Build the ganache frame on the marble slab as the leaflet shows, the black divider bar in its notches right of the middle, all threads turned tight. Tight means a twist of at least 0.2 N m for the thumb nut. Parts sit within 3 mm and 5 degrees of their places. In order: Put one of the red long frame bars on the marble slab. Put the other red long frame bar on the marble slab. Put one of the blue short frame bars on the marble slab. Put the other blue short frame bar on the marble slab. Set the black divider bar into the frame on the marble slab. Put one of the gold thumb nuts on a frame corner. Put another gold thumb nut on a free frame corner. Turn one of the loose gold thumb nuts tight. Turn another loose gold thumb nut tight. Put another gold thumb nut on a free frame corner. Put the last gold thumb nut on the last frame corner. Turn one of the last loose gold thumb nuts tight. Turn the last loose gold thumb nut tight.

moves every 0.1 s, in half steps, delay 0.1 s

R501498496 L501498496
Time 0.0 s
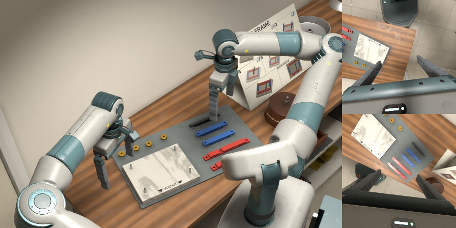C544 R539790552500600500546500589128e623736556 L457786481500600500454500411128e429719400

B500496495
B498487482
B496475466
B494464452
B492456441
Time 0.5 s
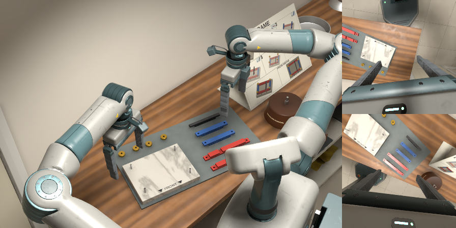C544 R559789560501600500554499584128e643736557 L470786498501600500446501416128e435719421

B491452435
B491453436
B492457441
B494465450
B496475464
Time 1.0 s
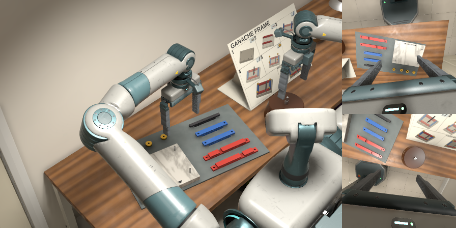C544 R615790576499600500573501569128e692736553 L514786537499600500427499431128e458719467

B498487481
hold
hold
hold
hold
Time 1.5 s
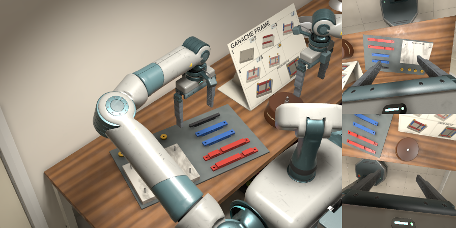C544 R618789576500600500574500567128e699736551 L516786539500600500426500432128e462719473

hold
hold
hold
hold
hold
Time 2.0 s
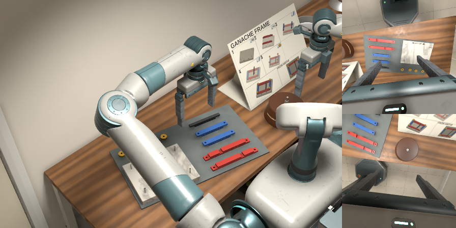C544 R619789576500600500574500567128e699736551 L517786539500600500426500433128e463719473

R502498498
hold
hold
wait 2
R500498496
R500502496500504500500
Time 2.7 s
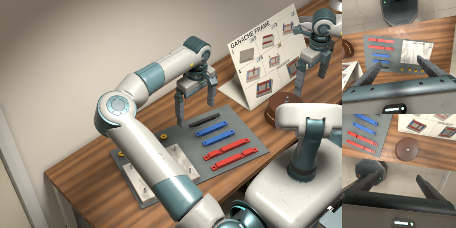C544 R619790577500600500574500567128e699737551 L517786539500600500426500433128e463719473

R498506494498508502500e500512504
R496510492498512504500e500522506
R491514491496516504500e501532510
R487520491496520504500e501536512
R483524489494524506500e497542514
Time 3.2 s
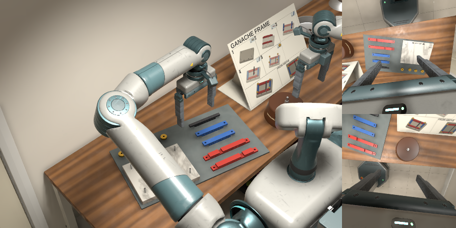C544 R618792576498600498580503560128e699740552 L517786539500600500426500433128e463719473

R479528487492528506500e495544516
R475530483490532507500e495552518
R469532482490534507500e489556523
R463532480490536507500e484558527
R457534479488536507500e478558531
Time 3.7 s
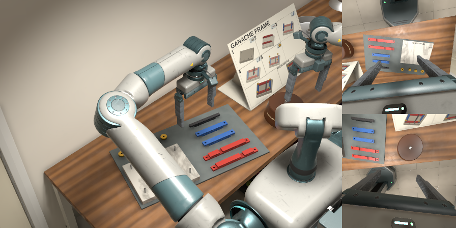C544 R612799573492599493591510541128e698750555 L517786539500600500426500433128e463719473

R450534475486538505500
R444532473486538503500
R440530472486540503500e458556543
R434528470488540501500e453548543 Le502500502
R432524466488540499500e445538545
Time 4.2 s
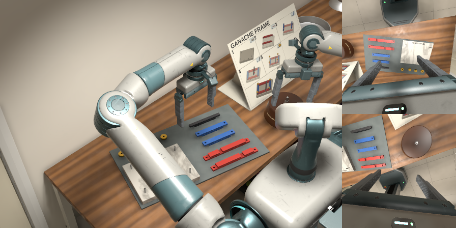C544 R600806568486598486598515511128e691761563 L517786539500600500426500433128e463719473

R428520464488540497500e441534548
R424516463490538497500e431528550
R426512462492536494500e431516548
R430508462494536492500e425510549
R434504464495536490500e425504547
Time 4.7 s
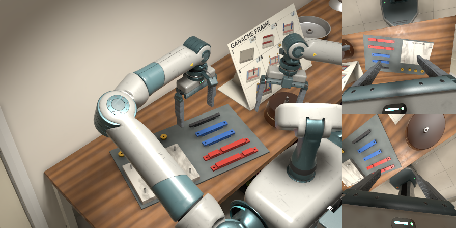C544 R586810562486598484598512486128e677766573 L517786539500600500426500433128e463719473

R438502466497536490500e424494543
R442500465499534490500e422482539
R448498467501532490500e424476535
R454496471503532490500e428472532 Le502502504
R458494474505530488500e430468530
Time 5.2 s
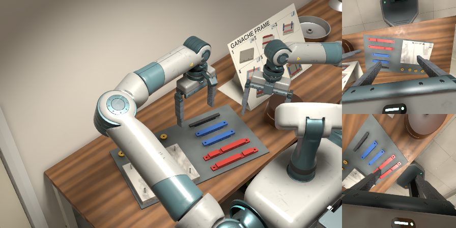C544 R575810556490599486592504462128e662763581 L517786539500600500426500433128e463719473

R465494478507528490500e435462524 Le502502502
R471492480509528489500e437458520
R475492483509526491500e449458515
R479492485509524491500e453458513
R483492489509522491500e457462511
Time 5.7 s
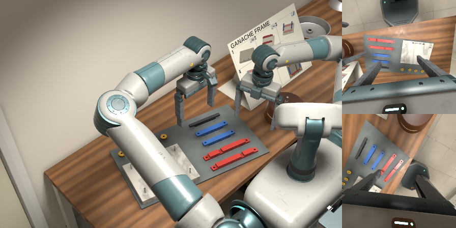C544 R568809552496600494583500444128e650755585 L517786539500600500426500433128e463718473

R487492491510520493500e458466507
R490494493508516494500e468470506
R492494494508514496500e472474504
R496494496506510498500e482480501
R498496496504506498500
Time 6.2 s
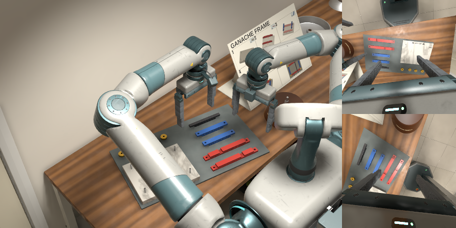C544 R566808551500600499576500435128e643749586 L517786539500600500426500433128e463718473

hold
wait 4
R500496494
hold
R500496494
hold
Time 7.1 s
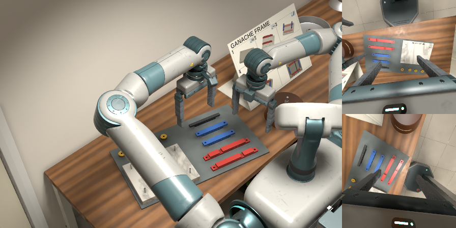C544 R566808551500600500576500435128e642748587 L517786539500600500426500433128e463718473

hold
R484516501500510500460 L469506492500472500460
R466536504502520500460 L435514484500440500460
R444564509502530500460 L392526476500402500460
R429582514502538500460 L364532470500376500460
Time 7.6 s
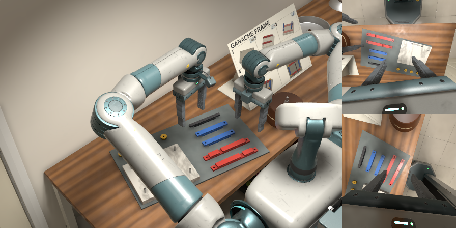C544 R562813552500600500570500428083e638750588 L509788538500600500447500415082e458719469

R423596515500542500460 L348536467502362500460
R425604515500542502480e432552508 L344538467500356500485e439506422
R441608512502534502500 L344538465500352500500e447506425
R458606509502524502500 L342538465500352500500e454506429
R478592503 L342538466500352502500
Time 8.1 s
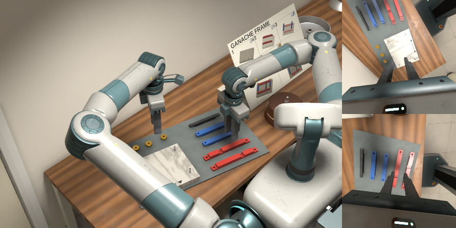C544 R548834555501600500549499413032e625760590 L477796532501600500544499410038e446720453

R490570501 L340538466500352502500
R498542500 L340538466500350502500
R500520498 L340538466500350502500e471518456
L340538466500352502500e478518465
L344542465500356502500e480522475
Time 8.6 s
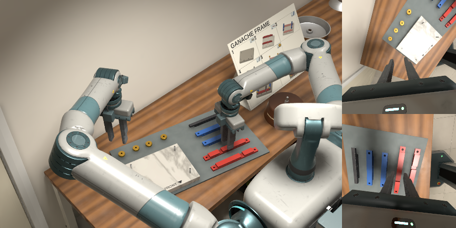C544 R547844556500600500547500412032e624766590 L444805526501600500600499494038e439723442

L362558470500370502500e481534487
L386578475500392502500e484544499
L427584482500430502500
L461576490500464502500
L488550497
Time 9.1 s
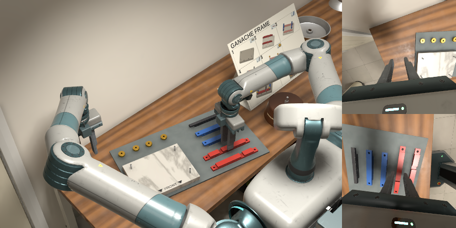C544 R547844556500600500547500412032e624766590 L422819521501600500581499559038e436730440

L498526498
hold
hold
hold
hold
hold
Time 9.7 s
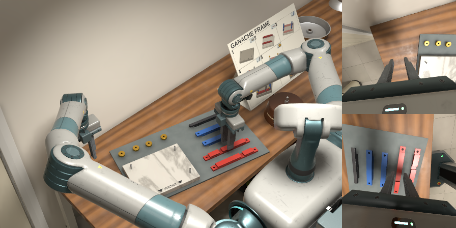C544 R547844556500600500547500412032e624766590 L422823521500600500580500560038e435732440

hold
L504496496
R502498500
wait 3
R500516498
R500532498
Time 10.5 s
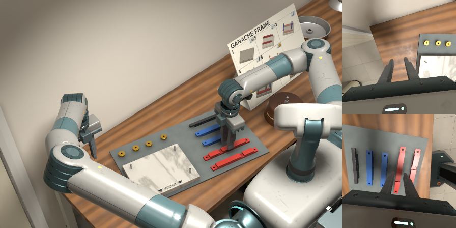C544 R547844556500600500547500412032e624766590 L422822521500600500580500560038e435731440

R500540498
R500536498
R502524498
hold
hold
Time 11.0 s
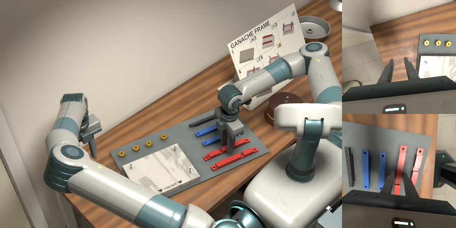C544 R547851556500600500547500412032e624770589 L422822521500600500580500560038e435731440

R500500498500502502468
hold
hold
R502498498500500500500
hold
hold
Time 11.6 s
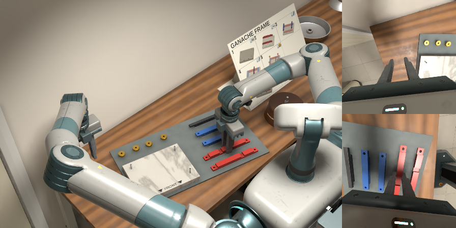C544 R547851556500600500546500411020e624770589 L422822521500600500580500560038e435731440

R500472498
R500444498500498500500
R494410492500488500500e488446503
R483394485500472500500
R462412468502438500500
R443444453502408500500
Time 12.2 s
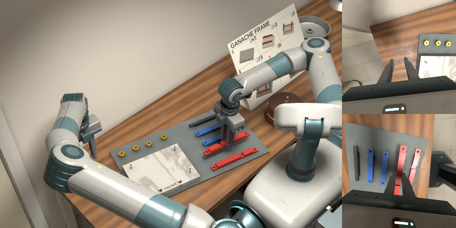C544 R545837555499600500554500416020e621761590 L422822521500600500580500560038e435731440

R431474444500386498500 L500498498
R424490440500376498500e391496491
R422496439500372500500e391494485
R422496437500372500500
R424496436500372502500
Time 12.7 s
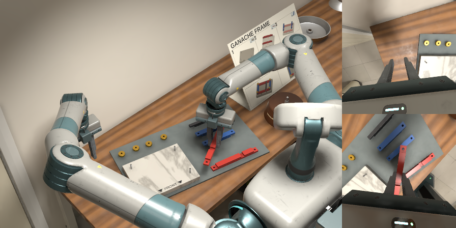C544 R531833544500600500598500482020e600759588 L422822521500600500580500560038e435731440

R424496436500372500500
R424498436500370500500
R422498437500370500500e398498464
R422498439500370500500e406496464
R422496439500372502500e405498458
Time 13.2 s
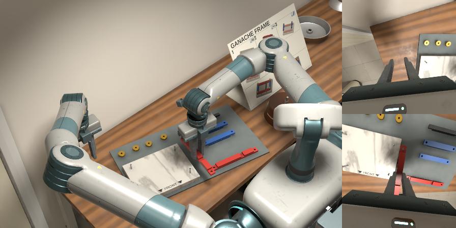C544 R513833530501600500568499574020e579759582 L422822521500600500580500560038e435731440

R424498438500372502500e409504455
R424496438500372502500e415502455
R426498438500374500500e415504451
R430500442500380500500e423506451
R443508453500402500500e437510460
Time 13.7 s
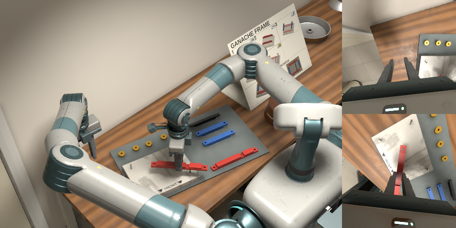C544 R499833519500600500493500600020e561759572 L422822521500600500580500560038e435731440

R460516464500428502500e456514469
R477518479500458502500
R491516491
R498510498500492502500
R502506500
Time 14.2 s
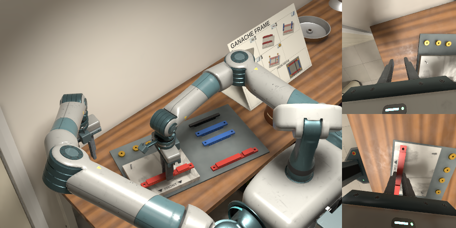C544 R491836513500600501454500589020e555761568 L422822521500600500580500560038e435731440

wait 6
R504496500
hold
hold
R504500502
R502504502
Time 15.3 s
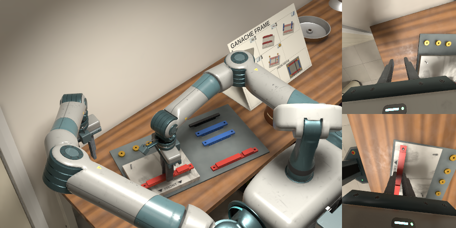C544 R492837514500600500454499589020e556761569 L422822521500600500580500560038e435731440

R502508500
R502510500
R502514500
R502520500
R504524500
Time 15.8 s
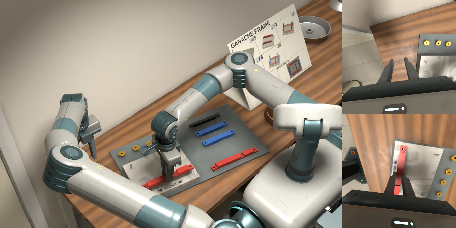C544 R491840514500600500454499589020e556763568 L422822521500600500580500560038e435731440

R504526500
R504524500
R502518500
R502510500
R502504500
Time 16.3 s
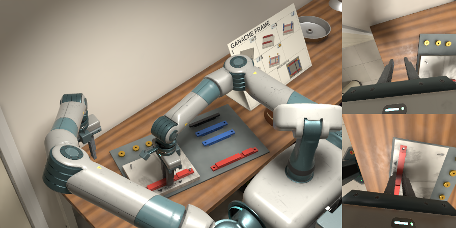C544 R492845514500600500453500589020e556766568 L422822521500600500580500560038e435731440

hold
hold
hold
R502500500500500500512
hold
hold
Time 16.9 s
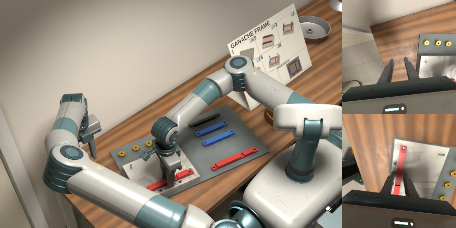C544 R492845514500600500453500589032e556767568 L422822521500600500580500560038e435731440

hold
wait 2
R502480500
R506460500500504500500
R521436509500526500500
R541424518500554500500
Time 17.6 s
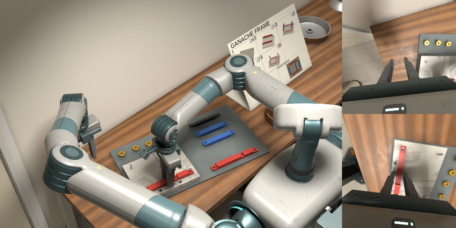C544 R492840514500600500457499590032e556764569 L422822521500600500580500560038e435731440

R566440530500590500500
R583464539498616500500
R597486546498634500500e589494553
R601496550498644500500e597496552
R605498550500648500500
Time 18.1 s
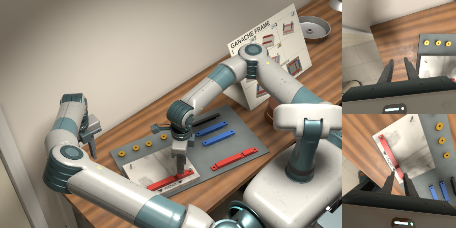C544 R510833523499600500543500590032e571759578 L422822521500600500580500560038e435731440

R605498548500650498500
R605498548500650498500
R605498550498650498500
R605498550498650500500e618506533
R605498550500650500500e618504527
